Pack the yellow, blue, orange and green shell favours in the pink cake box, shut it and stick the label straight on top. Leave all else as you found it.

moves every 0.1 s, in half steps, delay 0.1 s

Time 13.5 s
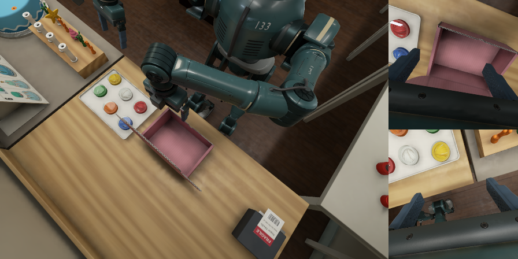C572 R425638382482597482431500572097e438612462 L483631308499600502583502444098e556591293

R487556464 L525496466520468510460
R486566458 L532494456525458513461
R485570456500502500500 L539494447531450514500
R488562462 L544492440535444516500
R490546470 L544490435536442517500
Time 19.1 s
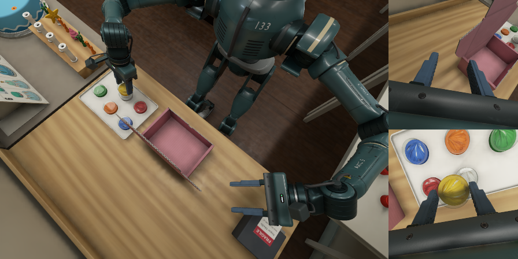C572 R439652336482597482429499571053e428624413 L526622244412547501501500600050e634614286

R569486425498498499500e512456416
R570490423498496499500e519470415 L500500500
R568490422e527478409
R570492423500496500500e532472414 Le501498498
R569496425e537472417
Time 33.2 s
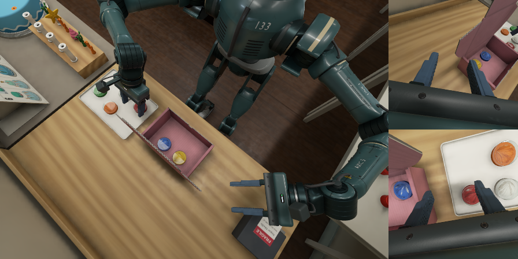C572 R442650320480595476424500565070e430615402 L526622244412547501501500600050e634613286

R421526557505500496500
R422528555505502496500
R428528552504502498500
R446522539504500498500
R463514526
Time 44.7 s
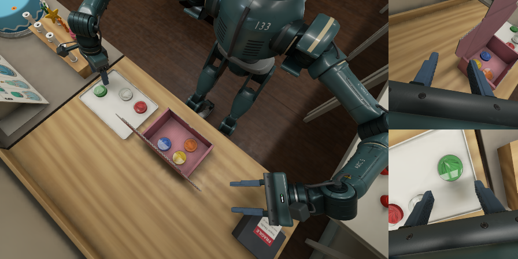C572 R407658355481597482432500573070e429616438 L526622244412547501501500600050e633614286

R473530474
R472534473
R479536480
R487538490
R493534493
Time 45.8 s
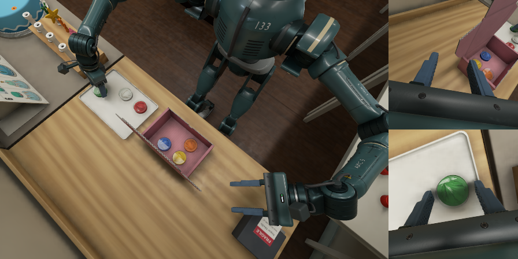C572 R400672348481597482432500573070e428620431 L526622244412547501501500600050e633614286

hold
R500500500500500500494
R500500500500500500494
R500500500500500500494
R500500500500500500494
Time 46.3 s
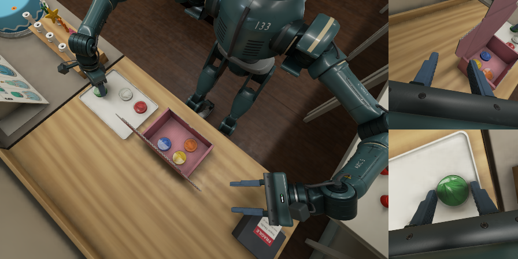C572 R400672348481597482432500573054e428620431 L526622244412547501501500600050e633614286

R500500500500500500494
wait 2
R500500500500500500494
R500490500
R500472500
R504450498
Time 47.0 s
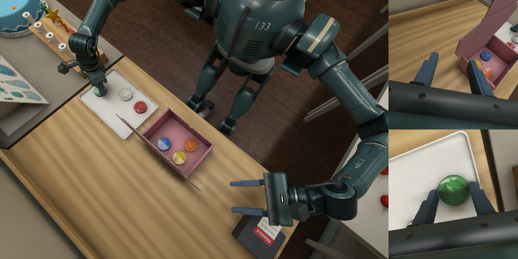C572 R400670348481597482432500573052e428620431 L526622244412547501501500600050e633614286

R511436493
R533438480
R560454464502498501500
R579470452
R587478445500498500500
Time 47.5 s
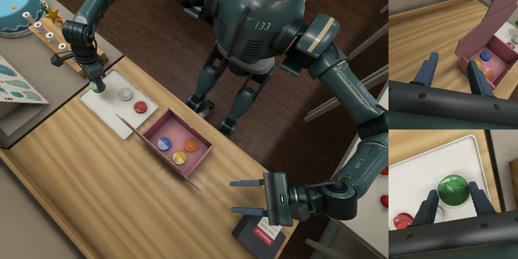C572 R409656343481597483431499572052e427616425 L526622244412547501501500600050e633614286

R590482445498496499500
R589484446
R589482446
R589482446501498498500
R592484446501496498500
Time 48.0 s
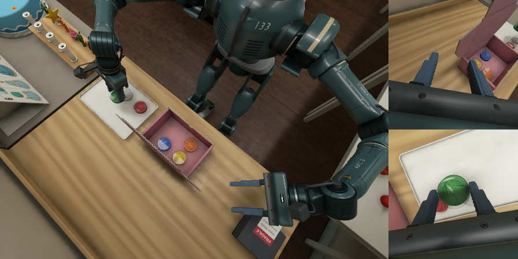C572 R433651328481597482430500571052e429615408 L526622244412547501501500600050e633614286

R592488446500496500500
R592490449500496500500
R592492449500496500500
R594494450500496500500
R593496451498496499500
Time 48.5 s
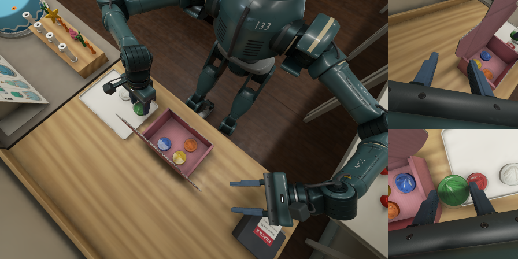C572 R456648316482597482427499569052e434614391 L526622244412547501501500600050e633614286

R592498453498496499500
R587500453500494500500
R575500461
R557500472
R534498483498498499500
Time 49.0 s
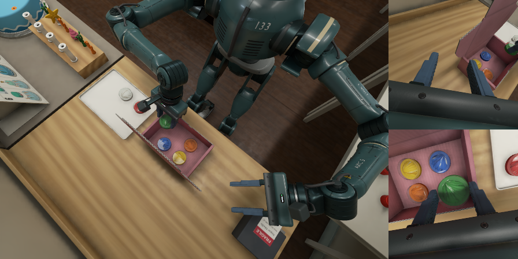C572 R481648303482597481425499566052e447612371 L526622243412547501501500600050e633614286

hold
R501500498
hold
hold
R500518500
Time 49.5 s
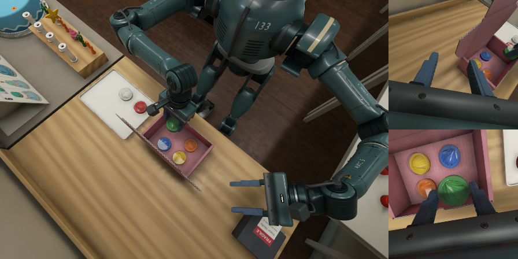C572 R483648301483597480424500565052e448611370 L526622244412547501501500600050e633614286

R500538500 L497502498
R500556500 L481510489500502500500
R500564500 L464520478500504500500
R500562500 L445530467500506500500e442506476
R498552499 L435532460500508500500e423504472
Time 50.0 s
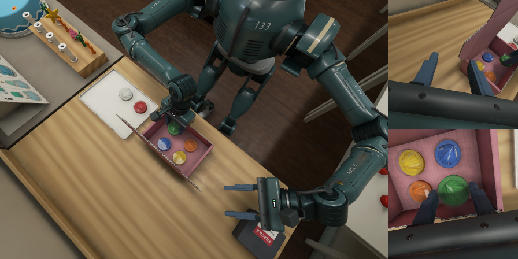C572 R484662301483597481424500565052e447618371 L519626239412547503504500600050e626615283

R500544500 L430532465500508500500
R500540500 L432528473499506502500
R501534498 L441520490499504502500
R500530500 L453510504498504499500
R502518501 L473502507
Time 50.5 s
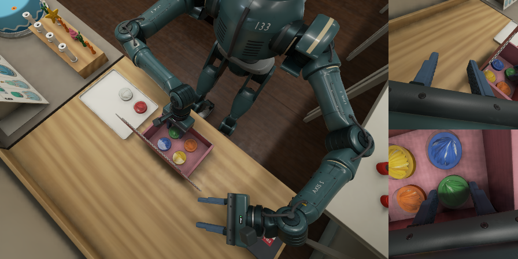C572 R483672301483597481424500565053e447623371 L502632234412547509510500600050e607617278

L492500502500500500500
hold
hold
L506500518
L510500537
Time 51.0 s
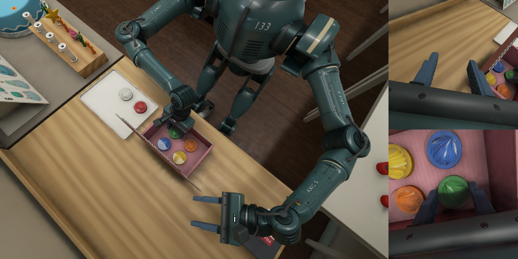C572 R483672301483597480424500565052e447623371 L502632236412546508510500600050e608617278

L517502548500502500500
L520502552500506500500
L513502555500510500500
L503500556501514498500
L491500549499520497500
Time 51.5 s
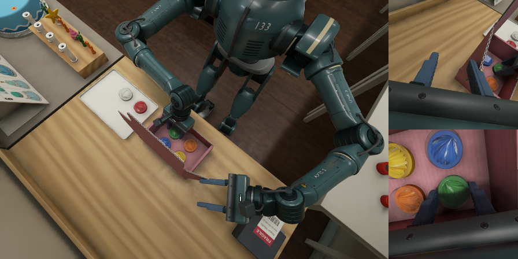C572 R483672301483596480424500565052e447624371 L506632249413547513516501599049e617617280

L483500543499528497500
L473502540499536497500
L466502536499540497500
L461504533499540497500
L457504532499538497500
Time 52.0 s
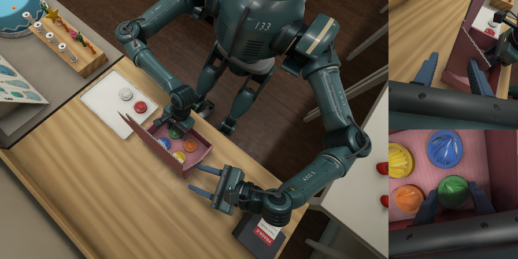C572 R483672301482596480424500565052e447623371 L500632258422549539545501589050e605618278

L453504535499534497500
L452502536500530500500
L458500535500522500500
L463500529500514500500
L478500517
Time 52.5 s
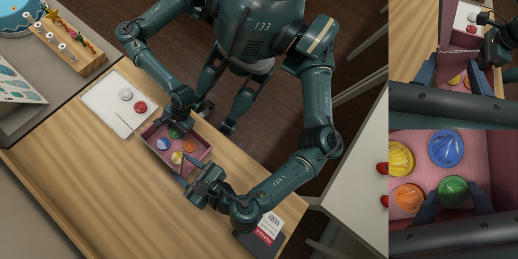C572 R483672301482596480424500565052e447624371 L489633267434550556565500576050e587618278

hold
L497500501
hold
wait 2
R500508500501500498518 L498502499500500500492
R502504501 L497502498
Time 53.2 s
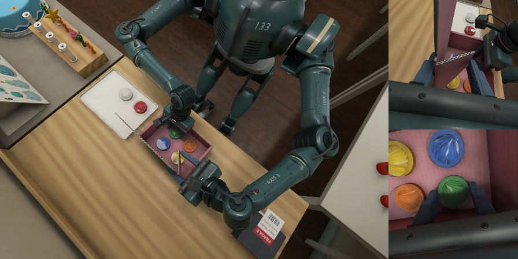C572 R484672301483597480424500565055e447624371 L488633268434550556565501576048e586618278

R501486503 L496502495
R502456504 L494500494500500500492
R502428501 L495500492
R500408500 L494500494500500500492
R495396501499506495500 L496500495
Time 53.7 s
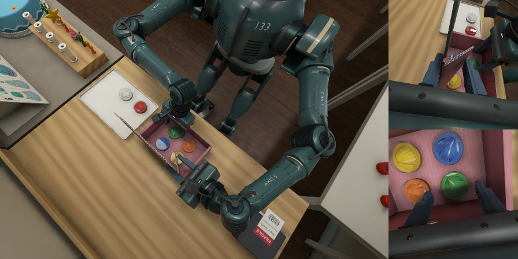C572 R484659302483597481424500565070e447617371 L487633266434550557566500576027e583617279

R486400503497514489500 L497500498500500500492
R472428511494530475500 L498500496
R465458519490544463500 L498500499500498500492
R459476522487552457500
R457478521488554455500 L500500500500500500495
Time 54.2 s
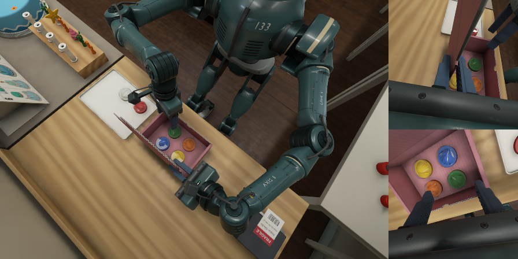C572 R477642305501597476450522584070e440614379 L486633266434550556565500576012e583617279

R455478520488554455500
R456480518486554454500 L500500500500500500497
R456480518486554454500
R454478519486554454500 L500500500500500500497
R454476519488552455500
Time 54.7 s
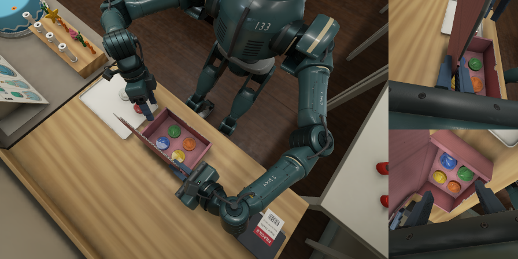C572 R465636310525587457510542590070e432621398 L486633266434550556565500576008e582617279

R452476517488552455500
R452476517486554454500
R450476516486554454500
R449474518489554453500
R449474518489552453500
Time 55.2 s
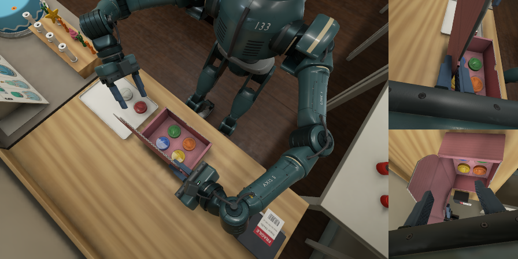C572 R451629315530568433567534566070e428627417 L486633266434550557565500576008e582617279

R449476518486552454500
R447478517487552457500
R453478516489548460500
R458482514490540466500
R469488512494528475500
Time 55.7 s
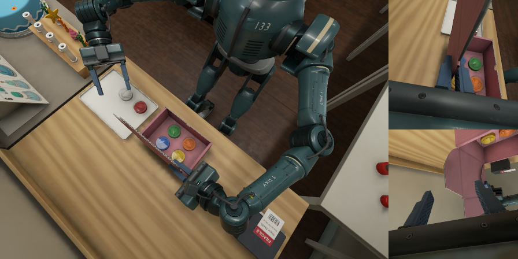C572 R438623319519550415596507526070e429628433 L486633266434550557565500576008e582617279

R480492506496520484500
R489496503498510492500
hold
R500500500
hold
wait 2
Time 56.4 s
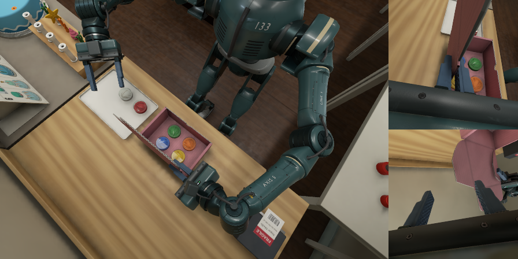C572 R435622320515547413599500517070e430627436 L486633266434550557565500576008e582617279

R486510480499498502492
R472522457497494501500
R461534437497490501492
R460536427499490502492 L500500500
R468532422499490502493
